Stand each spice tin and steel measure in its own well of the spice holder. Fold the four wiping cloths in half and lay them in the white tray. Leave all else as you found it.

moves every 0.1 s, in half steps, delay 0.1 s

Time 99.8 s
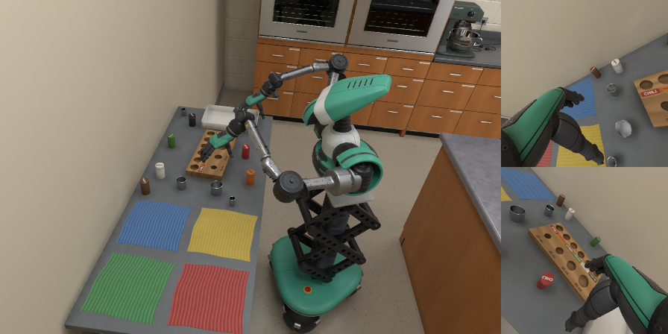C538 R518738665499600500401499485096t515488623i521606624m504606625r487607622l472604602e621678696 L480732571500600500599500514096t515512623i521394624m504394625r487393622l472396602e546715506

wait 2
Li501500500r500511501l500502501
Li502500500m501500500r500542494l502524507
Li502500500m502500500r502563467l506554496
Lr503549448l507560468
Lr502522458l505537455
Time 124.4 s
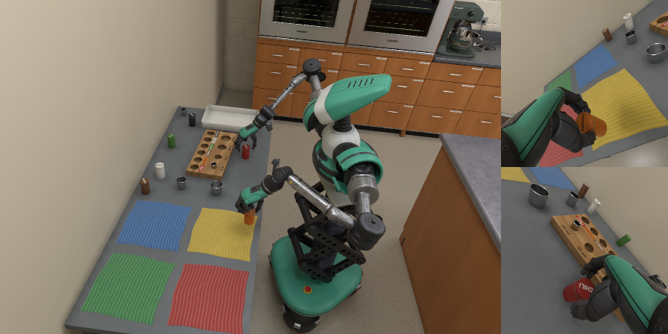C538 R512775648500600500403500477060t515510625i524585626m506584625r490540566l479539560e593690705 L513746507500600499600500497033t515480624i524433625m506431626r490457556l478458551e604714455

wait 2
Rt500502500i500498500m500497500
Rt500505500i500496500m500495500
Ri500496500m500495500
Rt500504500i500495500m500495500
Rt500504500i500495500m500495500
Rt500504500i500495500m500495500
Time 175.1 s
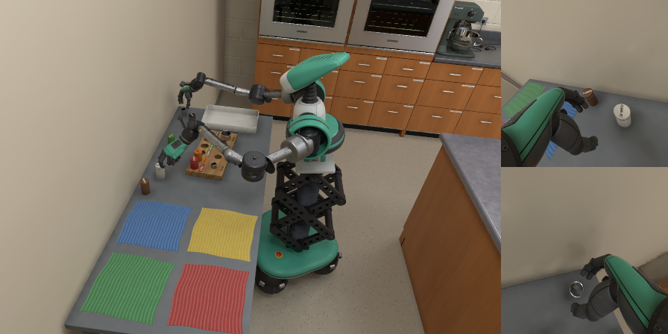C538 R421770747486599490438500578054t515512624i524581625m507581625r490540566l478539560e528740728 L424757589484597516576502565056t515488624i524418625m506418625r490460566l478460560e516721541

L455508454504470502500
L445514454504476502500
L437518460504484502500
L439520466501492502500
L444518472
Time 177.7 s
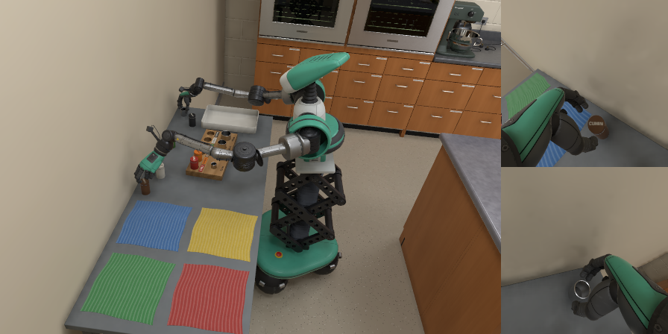C538 R419779748486599490438500578046t515516625i524577626m507577625r490540566l478539560e527740726 L400764573479597515559500580056t515488624i524418625m506418625r490460566l478460560e507722558

Rt500504500i500495500m500495500
Rt500504500i500495500m500495500
Rt500504500i500494500m500495500
Rt499505500i500495500m500495500
Rt499505500i500494500m500495500
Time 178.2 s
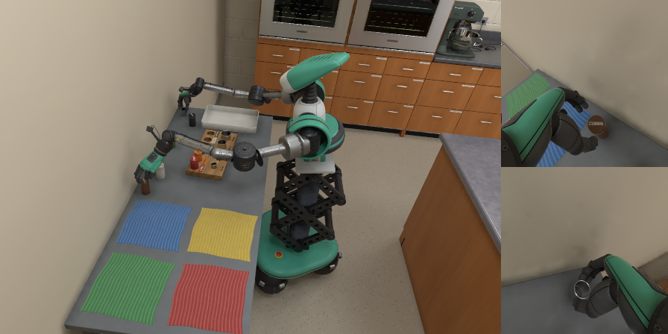C538 R419779748486599490438500578032t516522625i524568626m506570625r490540566l478539560e527740726 L400764573479597515559500580056t515488624i524418625m506418625r490460566l478460560e507722558

Rt500502500i500499500m500499500
Rt501508498i499497499m500497499r500500499l500500499
Rt502515497i499494498m500494498r500500497l501500497
Rt502518495i499491497m499492497
Rr500500497l501501497
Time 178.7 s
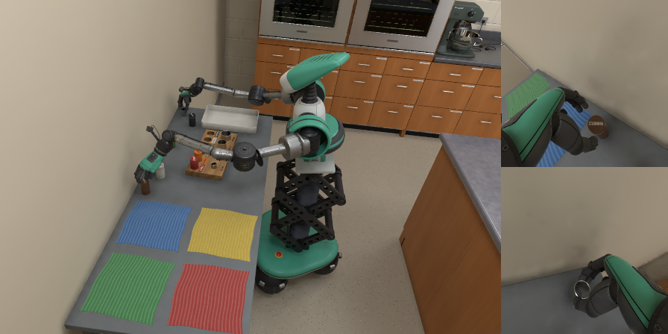C538 R419779748486599490438500578029t515524624i524567626m507568625r490540564l479539558e527740726 L400764573479597515559500580056t515488624i524418625m506418625r490460566l478460560e507722558

Rt501518496i499490498m500491497r500500497l501501497
Rr500500497
Rm500491497r500500497l500500498
hold
Rt502518495r500501497l500500498
hold
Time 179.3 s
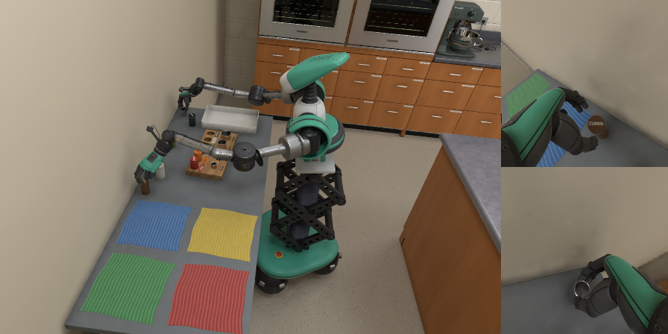C538 R419779748486599490438500578028t515524625i524566626m506568625r490540559l479540554e527740726 L400764573479597515559500580056t515488624i524418625m506418625r490460566l478460560e507722558

hold
R504482499r499501499l500501499
R507460500
R510438500
R513426498i498490497r500501499l500501499
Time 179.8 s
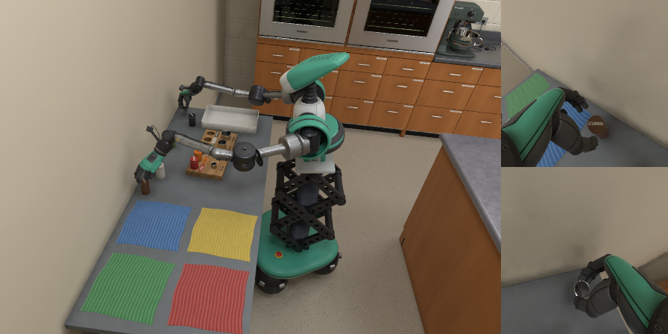C538 R420775748486599490438500578028t515524624i524566626m506568625r490542557l479541552e527740727 L400764573479597515559500580056t515488624i524418625m506418625r490460566l478460560e507722558

R517424490499500498500e504484519
R522430476499496498500e507490520 Le499494498
R529448458499492498500
R533468440500488500500
R536488431500486500500
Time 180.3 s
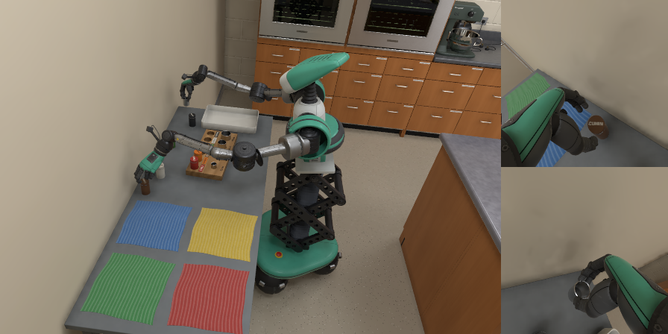C538 R425757743487599489436500577028t515524624i524566626m506568625r490542556l478542551e529738731 L400764573479597515559500580056t515488624i524418625m506418625r490460566l478460560e507721558

R536498428499486498500
R536500428499486498500
R536500425499486498500
R536502425499484498500
R536502425497484500500
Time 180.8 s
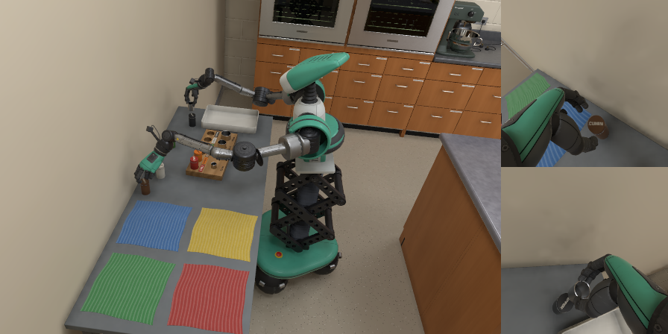C538 R435756724488599488427499568028t515524624i524566626m506568625r490542556l478542551e534746733 L400764573479597515559500580056t515488624i524418625m506418625r490460566l478460560e507721558

R535500426497486500500e509516498
R535498426499486498500e505512496
R536498428500486500500e504512492
R536500428500486500500e502514489
R535498426499486498500
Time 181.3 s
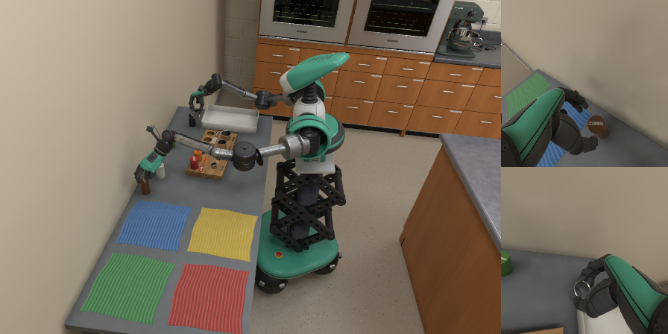C538 R444756705490598486418500558028t515524624i524566626m506568625r490542556l478542551e536751732 L400764573479597515559500580056t515488624i524418625m506418625r490460566l478460560e507721558

R535500426499486498500
R535498426500486500500
R536500428500486500500
R536498428499484498500
R536498428499484498500
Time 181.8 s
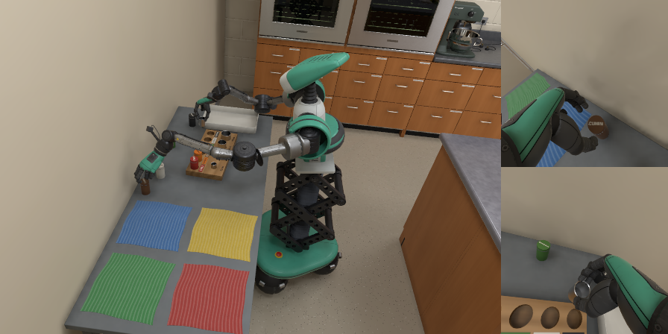C538 R453756685491598485412499547028t515524624i524566626m506568625r490542556l478542551e536754727 L400764573479597515559500580056t515488624i524418625m506418625r490460566l478460560e507721558

R536498428500486500500
R536500428500486500500
R535498426499486498500
R536498428499486498500e488500474
R536498428500486500500
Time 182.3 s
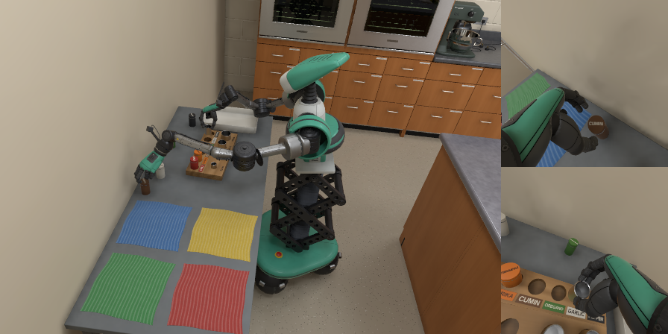C538 R463756665494598484406500535028t515524624i524566626m506568625r490542556l478542551e533757720 L400764573479597515559500580056t515488624i524418625m506418625r490460566l478460560e507721558

R536498428500486500500
R536498428500486500500
R534500429500486500500
R532514433500488500500e490494483
R528532444499488498500e495494496
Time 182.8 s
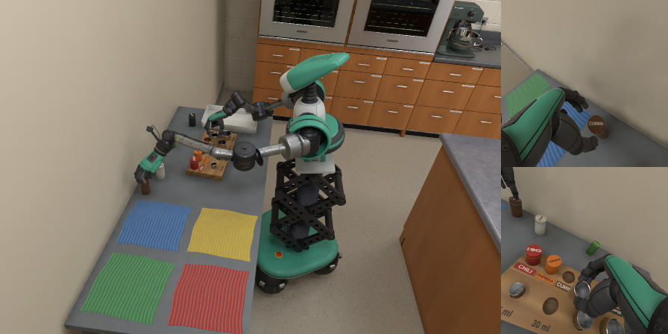C538 R472756646496599483403500522028t515524624i524566626m506568625r490542556l478542551e530757711 L400764573479597515559500580056t515488624i524418625m506418625r490460566l478460560e507721558

R518546467e508508504
R508552487
R502544499
R501532502
R501516502
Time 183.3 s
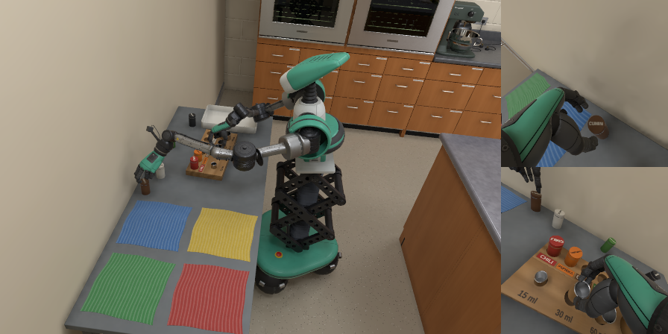C538 R476767638497599483401500517028t515524624i524566626m506568625r490542556l478542551e532759712 L400764573479597515559500580056t515488624i524418625m506418625r490460566l478460560e507721558

R500504500
hold
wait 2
R502502499
R503506498
R504510499
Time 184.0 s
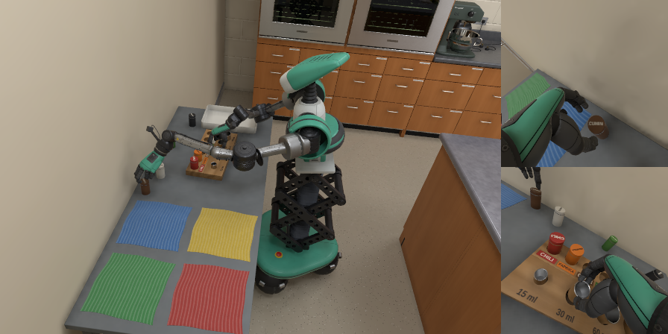C538 R476769638497598483401500517028t515524624i524566626m506568625r490542556l478542551e533760712 L400764573479597515559500580056t515488624i524418625m506418625r490460566l478460560e507721558

R501510502
R500508500
R500508500
R500508500
R500508500
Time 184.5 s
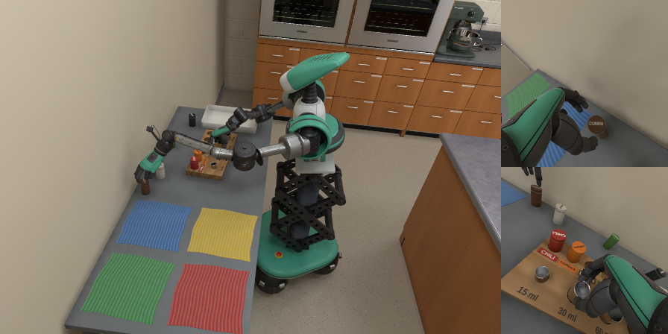C538 R476772638497598483401500517028t515524624i524566626m506568625r490542556l478542551e534761713 L400764573479597515559500580056t515488624i524418625m506418625r490460566l478460560e507721558

R501508502
R501508502
R502508499
R502508499
R500508500
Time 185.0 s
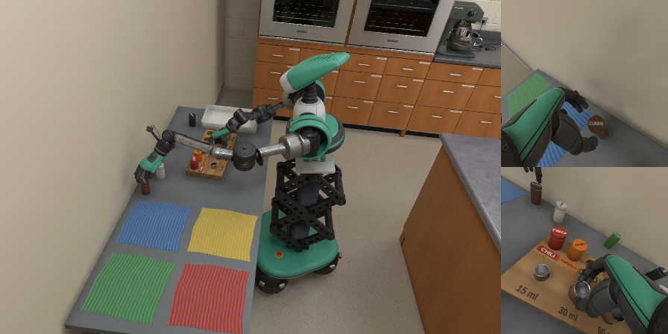C538 R476774638497598483401500517028t515524624i524566626m506568625r490542556l478542551e535762713 L400764573479597515559500580056t515488624i524418625m506418625r490460566l478460560e507721558

R500508500
R500508500
R500508500
hold
hold
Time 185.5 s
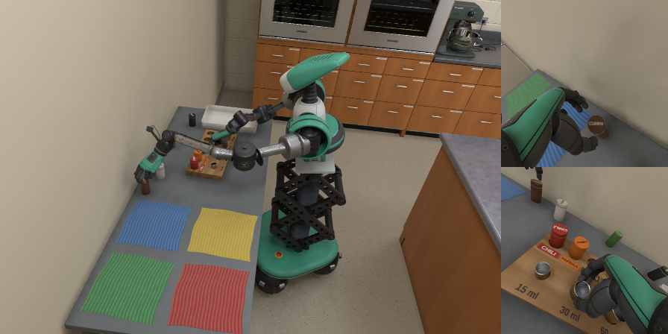C538 R476776638497598483401500517028t515523624i524566626m506567625r490542556l478542551e536763713 L400764573479597515559500580056t515488624i524418625m506418625r490460566l478460560e507721558

hold
Rt501509498i499495499m500496499
R501502502t500501500i500500501m500500501
Rt500499500i500501500m500501500
R500502500500500500500t500499500i500501500m500502500
R500502500t500498500i500502499m500502499
Rt500498500i500503500m500503500
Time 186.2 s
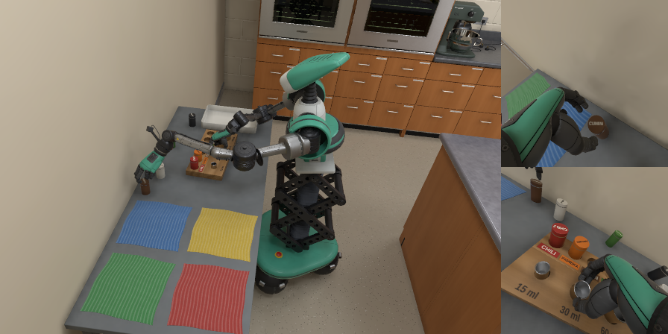C538 R476777638497598483401500517033t515521625i524568626m506569625r490542556l478542551e536763713 L400764573479597515559500580056t515488624i524418625m506418625r490460566l478460560e507721558

Rt500494500i500509500m500507500r500500503l500499503
Rt500496500r500499504
Rt500499500r500497504l501498506
Rr500499505
Rl500500503
